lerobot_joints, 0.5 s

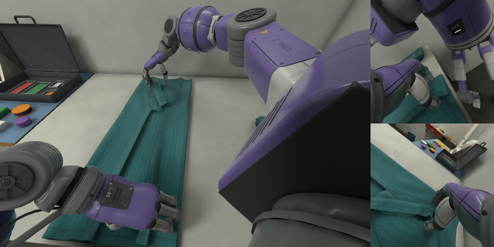R joints -45 127 65 48 132 -60 -53, 639 -425 49, -6 -4 -100, 80 60 -7, 50, tips 15 14 124, 21 80 125, 4 79 126, -13 80 121. L joints 102 22 -77 119 110 -74 -53, 264 -67 33, -14 -11 -98, 80 58 -18, 50, tips 15 -14 124, 21 -79 125, 4 -79 125, -13 -79 122. Torso joints 292. Base. Head -50 45. Camera 173 -62 376, 46 -54 -71, -77 -64 0
{"right_j1.pos": -44.8, "right_j2.pos": 126.7, "right_j3.pos": 65.2, "right_j4.pos": 48.3, "right_j5.pos": 132.0, "right_j6.pos": -59.8, "right_j7.pos": -52.9, "right_grip.pos": 52, "right_thumb_x.pos": 14.9, "right_thumb_y.pos": 14.3, "right_thumb_z.pos": 124.5, "right_index_x.pos": 20.9, "right_index_y.pos": 79.5, "right_index_z.pos": 125.4, "right_middle_x.pos": 4.3, "right_middle_y.pos": 79.3, "right_middle_z.pos": 125.5, "right_ring_x.pos": -12.8, "right_ring_y.pos": 79.6, "right_ring_z.pos": 121.3, "left_j1.pos": 101.7, "left_j2.pos": 22.3, "left_j3.pos": -76.6, "left_j4.pos": 119.0, "left_j5.pos": 110.0, "left_j6.pos": -73.7, "left_j7.pos": -53.1, "left_grip.pos": 52, "left_thumb_x.pos": 15.1, "left_thumb_y.pos": -14.3, "left_thumb_z.pos": 124.1, "left_index_x.pos": 21.0, "left_index_y.pos": -79.4, "left_index_z.pos": 125.4, "left_middle_x.pos": 3.9, "left_middle_y.pos": -79.3, "left_middle_z.pos": 125.0, "left_ring_x.pos": -13.0, "left_ring_y.pos": -79.4, "left_ring_z.pos": 121.9, "t1.pos": 291.6, "forward.pos": 0.0, "left.pos": 0.0, "turn_left.pos": 0.0, "pan.pos": -49.9, "tilt.pos": 44.9}

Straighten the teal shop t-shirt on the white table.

{"right_j1.pos": -44.1, "right_j2.pos": 123.0, "right_j3.pos": 65.3, "right_j4.pos": 54.1, "right_j5.pos": 131.5, "right_j6.pos": -54.9, "right_j7.pos": -50.4, "right_grip.pos": 52, "right_thumb_x.pos": 15.0, "right_thumb_y.pos": 13.9, "right_thumb_z.pos": 124.4, "right_index_x.pos": 20.8, "right_index_y.pos": 79.3, "right_index_z.pos": 125.3, "right_middle_x.pos": 4.3, "right_middle_y.pos": 79.5, "right_middle_z.pos": 125.5, "right_ring_x.pos": -12.7, "right_ring_y.pos": 79.7, "right_ring_z.pos": 121.2, "left_j1.pos": 106.3, "left_j2.pos": 19.1, "left_j3.pos": -78.9, "left_j4.pos": 121.0, "left_j5.pos": 104.7, "left_j6.pos": -75.0, "left_j7.pos": -46.1, "left_grip.pos": 52, "left_thumb_x.pos": 15.1, "left_thumb_y.pos": -14.2, "left_thumb_z.pos": 124.2, "left_index_x.pos": 21.1, "left_index_y.pos": -79.4, "left_index_z.pos": 125.4, "left_middle_x.pos": 3.8, "left_middle_y.pos": -79.0, "left_middle_z.pos": 124.8, "left_ring_x.pos": -12.9, "left_ring_y.pos": -79.5, "left_ring_z.pos": 121.9, "t1.pos": 291.6, "forward.pos": 0.0, "left.pos": 0.1, "turn_left.pos": 0.0, "pan.pos": -49.9, "tilt.pos": 44.9}
